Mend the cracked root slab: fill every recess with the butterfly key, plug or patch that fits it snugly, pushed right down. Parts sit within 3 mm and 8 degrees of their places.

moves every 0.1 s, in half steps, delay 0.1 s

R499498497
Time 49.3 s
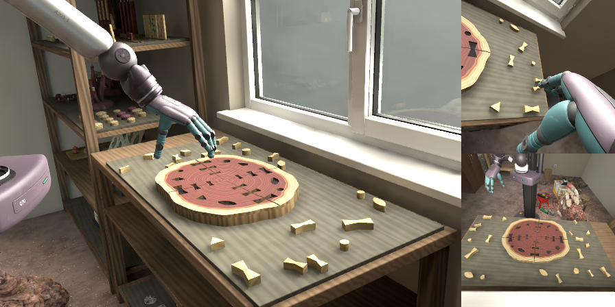C519 R471578494500600500600500502096t515488623i521606624m504606625r487607622l472604602e380467476

hold
Ri501500500r500489501l500498501
Ri502500500m501500500r500458494l502476507
Rm502500500r502437467l506446496
Rm502500500r503451448l507440468
R498500499i501500500l505463455
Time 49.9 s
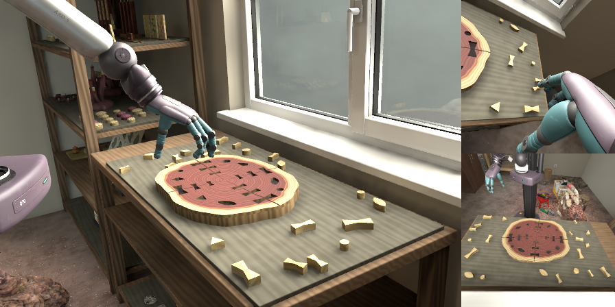C519 R471578494500600500600500502096t515488623i523605624m505606625r488560612l474575609e380467476

Rl501490466
hold
Rr500500498l500502495
R497498497r500501496l501501497
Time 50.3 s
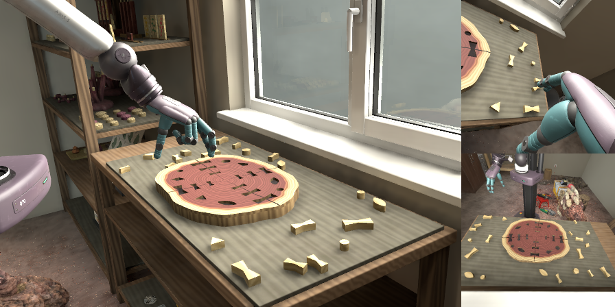C519 R471578494500600500600500502096t515488623i524605624m506606625r490539570l478538563e380467476

R500500489r500501496
R501500479497502501500r500500498l500500499
R505502463496502505500r500500499
R505504449494504506500
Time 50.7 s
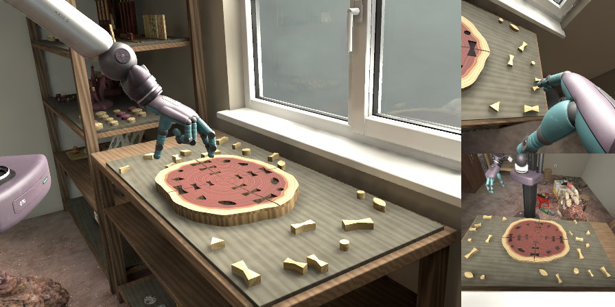C519 R472579492499600499600501502096t515488623i524605624m506606625r490540567l479539560e381467476

R507506432493504508500
R505506419492504510500
R505508408492504512500
R501508401493504514500e521504488
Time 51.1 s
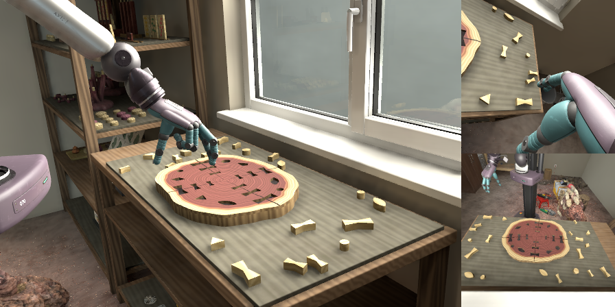C519 R473580483495600496600505500096t515488623i524605624m506606625r490540566l479539560e383467475

R499508396495504515500e522504485
R494506392499502515500e522504480
R493504389502498513500e522504474
R491504388505496510500
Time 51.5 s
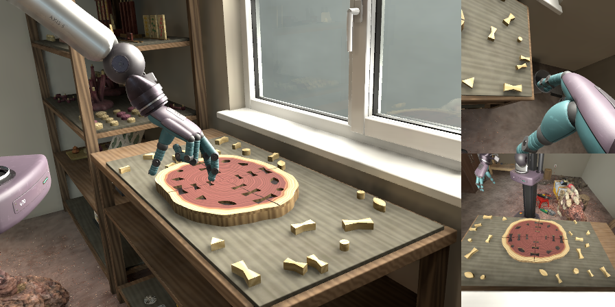C519 R473581467487599493599513497096t515488623i524605624m506606625r490540566l479539560e386468472

R490502390506494508500
R489498392508494503500
R490494397509492499500
R491490399509490493500e508506460
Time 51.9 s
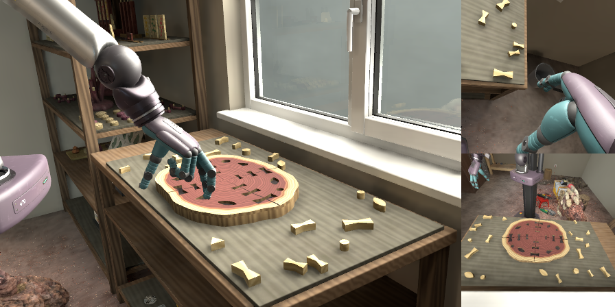C519 R472581449482598495598518500096t515488623i524605624m506606625r490540566l479539560e389468466

R494488404508490488500e506506464
R494484409505492485500
R495484413503492484500
R494482421502494484500
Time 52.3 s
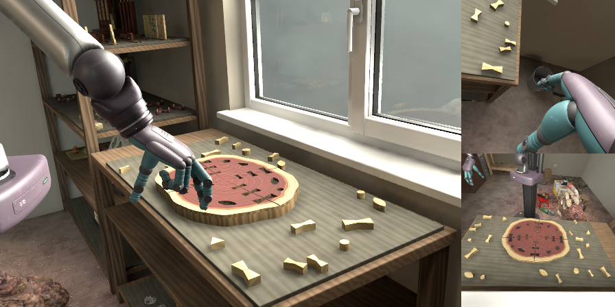C519 R471580432488599500599512506096t515488623i524605624m506606625r490540566l479539560e390469459

R495484430502494484500
R495484441499496485500
R495488454498496487500
R497490467499498491500
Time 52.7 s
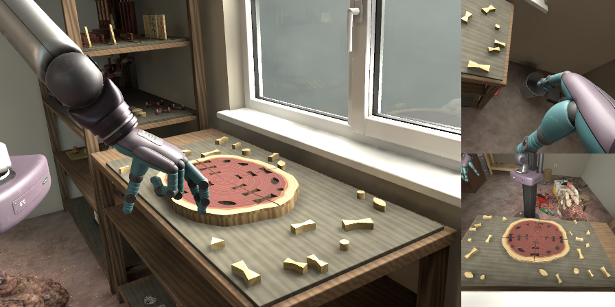C519 R471577422496600501599504509096t515488623i524605624m506606625r490540566l479539560e390470455

hold
hold
hold
hold
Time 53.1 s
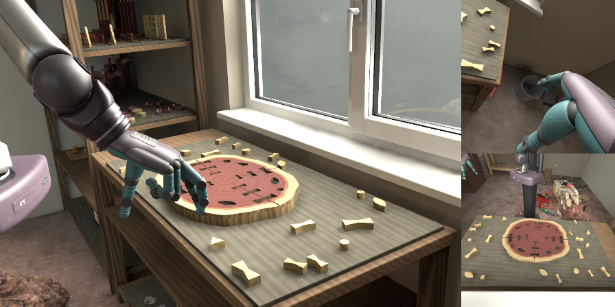C519 R471576417499600500599501510096t515488623i524605624m506606625r490540566l479539560e389470453

hold
hold
R496498501
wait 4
B503500504
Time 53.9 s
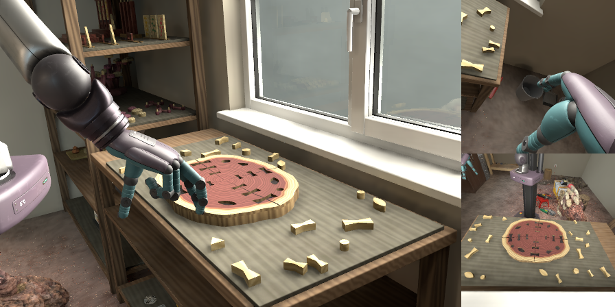C519 R471576417499600500599501510096t515488623i524605624m506606625r490540566l479539560e389470453

B509499515
B519498530
B528498545
R503502499500500500500 B536498557
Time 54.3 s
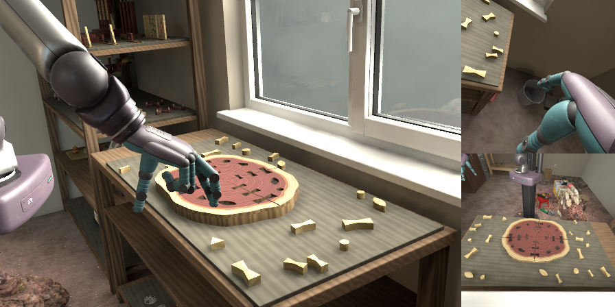C519 R478576424500600500599500516096t515488623i524605624m506606625r490540566l479539560e393470455

R502500501 B542498566
B546497572
B547498574
B546498574
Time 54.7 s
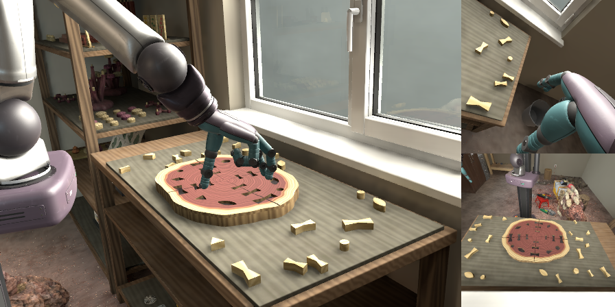C519 R503576449500600500594500535096t515488623i524605624m506606625r490540566l479539560e412470462

B543498569
B539498562
B532498552
B524498539
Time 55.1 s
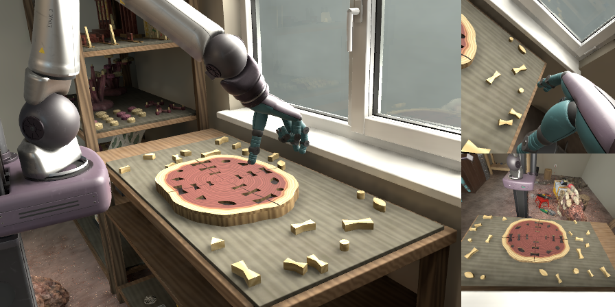C519 R522576479499600500585501553096t515488623i524605624m506606625r490540566l479539560e431470475

B514499524
B506500509
hold
hold
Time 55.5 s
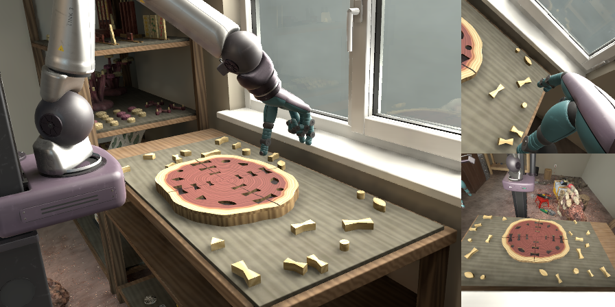C519 R526576489500600500582500558096t515488623i524605624m506606625r490540566l479539560e437470481

hold
hold
hold
R498506499e500506500
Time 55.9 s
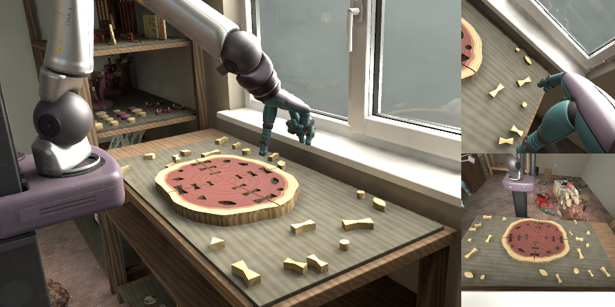C519 R527576489500600500582500558096t515488623i524605624m506606625r490540566l479539560e438470480

R496516499e500518500
R496532499e500532500
R499544497e500544500
R499558497e505554498
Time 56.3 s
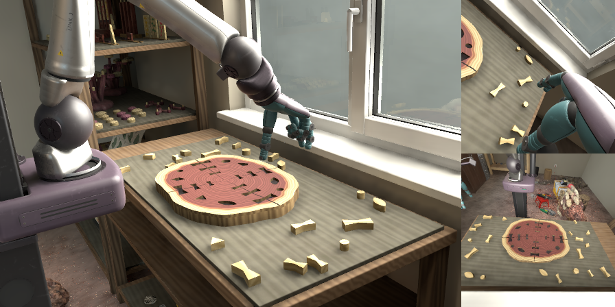C519 R526579489500600500582500558096t515488623i524605624m506606625r490540566l479539560e438472480

R499564497e505558498
R498564499e505558498
R498558499e503556499
R498552499e500554500
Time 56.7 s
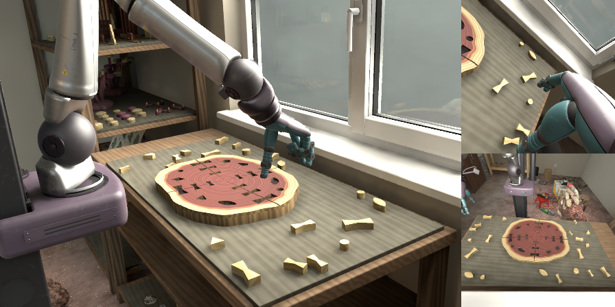C519 R526591489500600500582500558096t515488623i524605624m506606625r490540566l479539560e439483480

R498552499e500554500
R498552499e500554500
R498552499e499554502
R498552499e500554500
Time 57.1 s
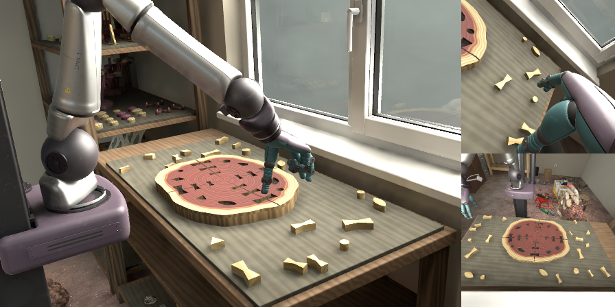C519 R526600489500600500582500558096t515488623i524605624m506606625r490540566l479539560e439492480

R498552499e500554500
R498552499e500554500
R498552499e500554500
R498552499e500554500
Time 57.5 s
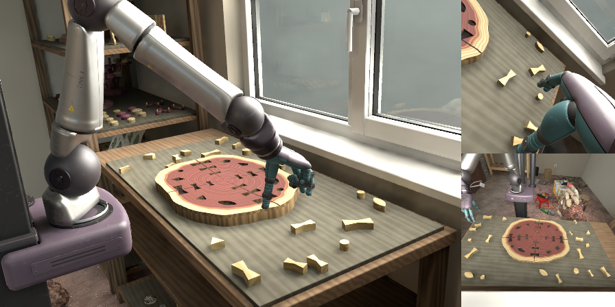C519 R526607489500600500582500558096t515488623i524605624m506606625r490540566l479539560e439499480

R498550499e498554499
R498552499e500554500
R500550500e500554500
R500546500e497552503
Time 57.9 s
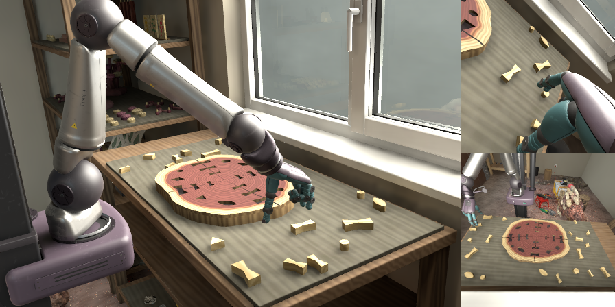C519 R526616489500600500582500558096t515488623i524605624m506606625r490540566l479539560e438507480

R498534499e492546504
R498520499e492530504
hold
hold
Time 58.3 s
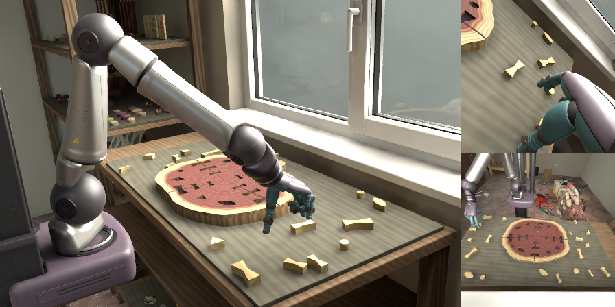C519 R526621489500600500582500558096t515488623i524605624m506606625r490540566l479539560e437516480

hold
R492504493t500503501i500496501m500496500
R483508488500502500500t500512501i500485501m500488500
R468514476500504500500m500488500
R455520465500504500500t500512500i500489500m500488500
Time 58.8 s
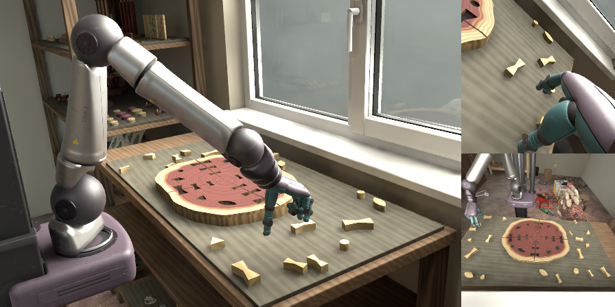C519 R525622488500600500582500557085t515496625i524594626m506598625r490540566l479539560e437515480

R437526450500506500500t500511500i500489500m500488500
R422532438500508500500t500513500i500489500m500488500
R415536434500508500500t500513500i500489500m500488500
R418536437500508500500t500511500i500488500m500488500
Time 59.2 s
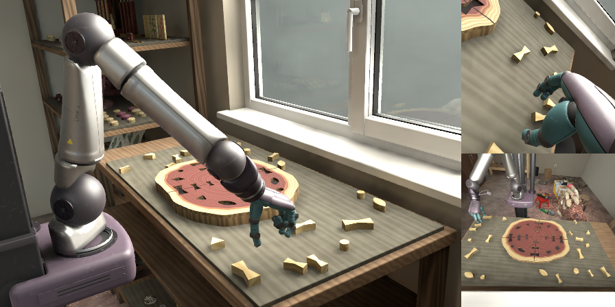C519 R515627480500600500584500554056t515511624i524580626m506583625r490540566l479539560e433514479

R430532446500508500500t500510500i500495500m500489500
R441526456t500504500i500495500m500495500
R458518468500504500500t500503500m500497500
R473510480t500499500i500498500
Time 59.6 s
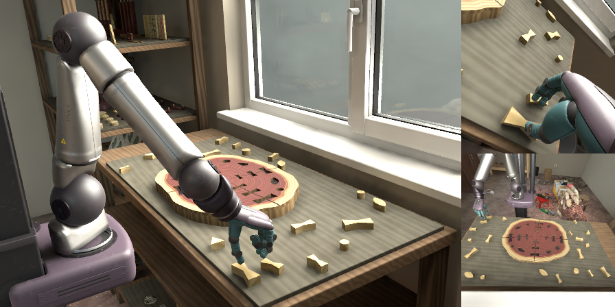C519 R504632471500600500586500551036t515521624i524572626m506571625r490540566l479539560e430514477

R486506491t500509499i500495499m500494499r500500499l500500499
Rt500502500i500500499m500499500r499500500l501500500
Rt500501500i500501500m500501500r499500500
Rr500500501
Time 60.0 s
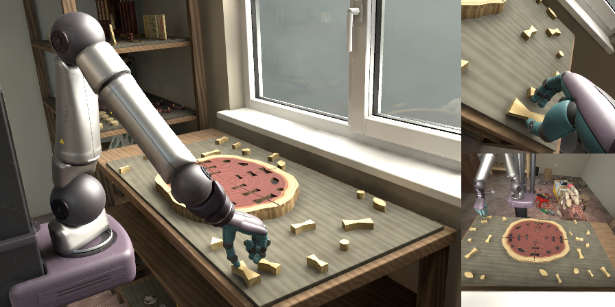C519 R502633469500600500586500550031t515524624i524570625m506569625r490540566l479539560e429514477

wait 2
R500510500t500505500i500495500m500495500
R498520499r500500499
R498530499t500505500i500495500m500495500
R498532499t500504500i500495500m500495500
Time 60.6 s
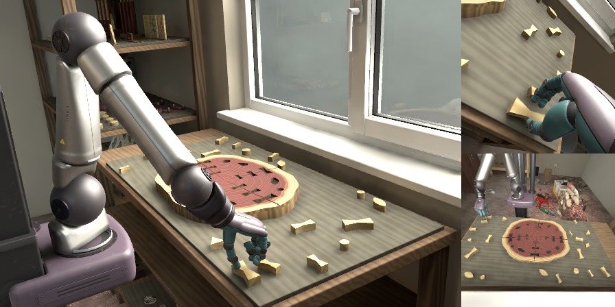C519 R502634469500600500586500550024t515527624i524567625m506566625r490540566l479539560e430514476

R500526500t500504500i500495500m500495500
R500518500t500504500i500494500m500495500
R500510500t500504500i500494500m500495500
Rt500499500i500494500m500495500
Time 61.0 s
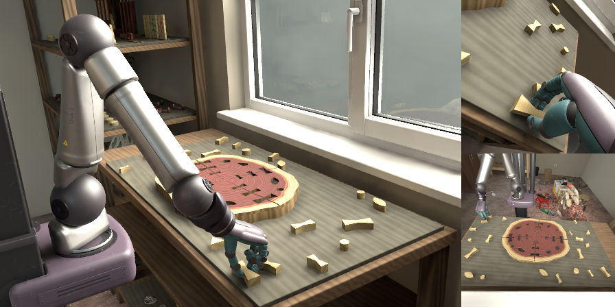C519 R502639469500600500586500550014t515532624i524561626m506561625r490540566l479539560e434515474

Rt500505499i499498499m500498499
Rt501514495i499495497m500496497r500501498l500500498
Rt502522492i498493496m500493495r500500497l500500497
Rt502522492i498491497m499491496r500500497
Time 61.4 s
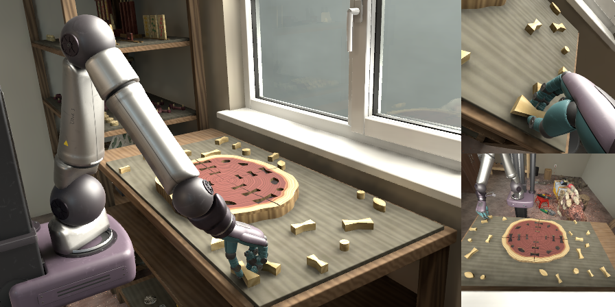C519 R502639469500600500586500550011t515532624i524558625m506558625r490540565l479539559e435515474

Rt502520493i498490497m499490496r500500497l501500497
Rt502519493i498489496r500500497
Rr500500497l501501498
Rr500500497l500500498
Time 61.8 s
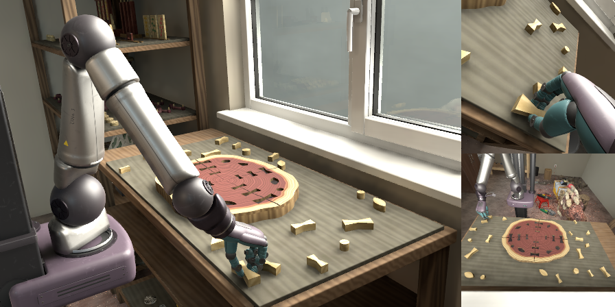C519 R502639469500600500586500550009t515534624i523559625m506559625r490540561l479539555e435515474

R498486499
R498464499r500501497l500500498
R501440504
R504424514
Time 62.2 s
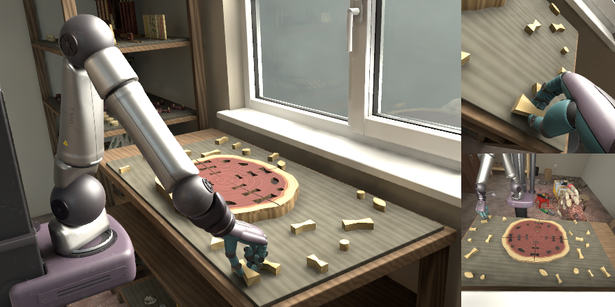C519 R502636469500600500586500550009t515534624i523558625m506558625r490540558l479540553e431514476

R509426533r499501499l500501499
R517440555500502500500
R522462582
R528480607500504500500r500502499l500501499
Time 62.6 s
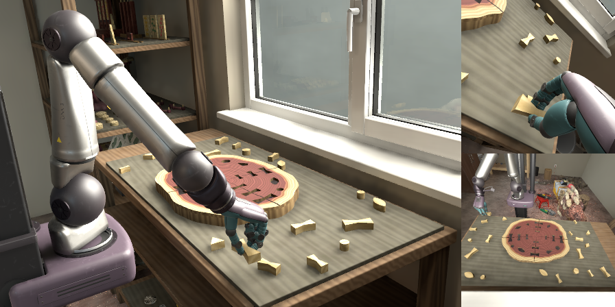C519 R503626474500600500586500550009t515534624i523558625m506558625r490541557l478541552e423512480

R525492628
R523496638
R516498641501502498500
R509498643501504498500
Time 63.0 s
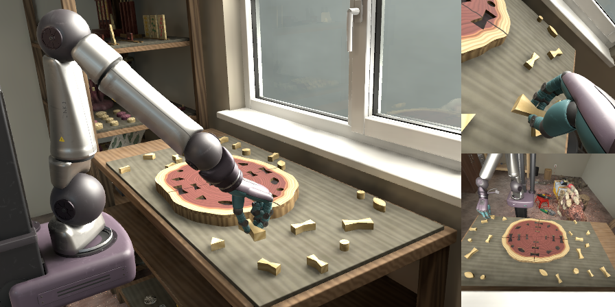C519 R507624493500600500587501549009t515534624i523558625m506558625r490543556l478542551e421512483

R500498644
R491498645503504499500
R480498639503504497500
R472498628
